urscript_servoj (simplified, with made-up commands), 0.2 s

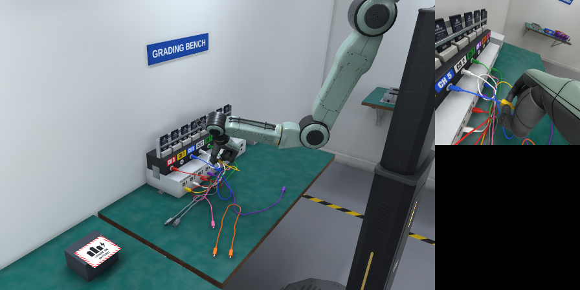R joints -34 11 87 -32 -105 129, 530 159 139, 28 10 -96, -9 -99 -13, 1, tips 25 40 128, 25 66 130, 8 55 75, -13 52 67. Torso joints 838. Base. Camera -300 1133 860, 58 -68 -45, -75 -66 2
servoj([-0.5987, 0.1950, 1.5124, -0.5656, -1.8378, 2.2509])
rq_move(253)
set_thumb([0.025, 0.040, 0.128])
set_index([0.025, 0.066, 0.130])
set_middle([0.008, 0.055, 0.075])
set_ring([-0.013, 0.052, 0.067])
set_torso([0.838])
set_base([0.000, 0.000, 0.0000])

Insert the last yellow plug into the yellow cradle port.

servoj([-0.5806, 0.3291, 1.3506, -0.5241, -1.8238, 2.3159])
rq_move(255)
set_thumb([0.026, 0.054, 0.121])
set_index([0.027, 0.054, 0.123])
set_ring([-0.013, 0.051, 0.068])
